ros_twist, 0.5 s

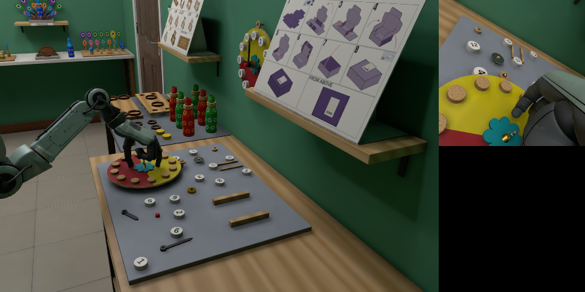R 485 -183 60, 0 0 -100, 54 -84 0, 46, tips 20 12 149, 20 103 150, 8 52 89, -13 49 79. Base. Camera -303 -932 610, 79 45 -42, 51 -86 2

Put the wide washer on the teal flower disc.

twist: {linear: {x: -0.001, y: 0.000, z: 0.102}, angular: {x: 0.00, y: 0.00, z: 0.00}}
gripper: {position: 0.046}
thumb: {thumb_x: 0.000, thumb_y: -0.012, thumb_z: 0.000}
index: {index_x: 0.000, index_y: 0.007, index_z: 0.000}
middle: {middle_x: 0.000, middle_y: 0.001, middle_z: 0.004}
ring: {ring_x: 0.000, ring_y: -0.001, ring_z: 0.001}
cmd_vel: {linear: {x: 0.000, y: 0.000}, angular: {z: 0.000}}
